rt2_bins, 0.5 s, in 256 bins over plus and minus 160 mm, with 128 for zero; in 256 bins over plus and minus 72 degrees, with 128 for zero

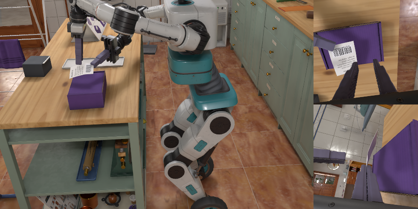R 485 28 144, 54 83 -17, 0 -20 -98, 0. L 530 121 207, 14 1 -99, -2 100 0, 36. Base. Camera 254 1517 762, -3 -87 -50, -100 6 -4

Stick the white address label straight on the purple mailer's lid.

0 117 141 90 128 128 129 255 138 93 89 128 128 128 183 128 128 128
